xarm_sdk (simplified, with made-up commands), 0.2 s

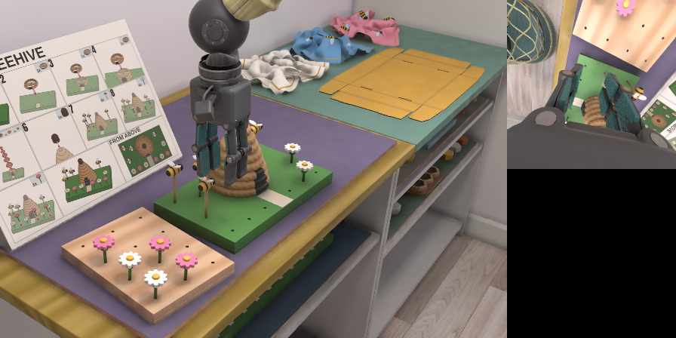R 686 -77 916, -4 -1 -100, 97 -23 -4, 40. Camera 350 752 1414, 28 -83 -49, -94 -35 5
arm.set_servo_cartesian([686.2, -76.7, 915.6, -177.9, 1.1, 76.9])
arm.set_gripper_position(303)

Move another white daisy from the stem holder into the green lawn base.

arm.set_servo_cartesian([705.9, -27.1, 909.4, -178.4, 0.8, 77.4])
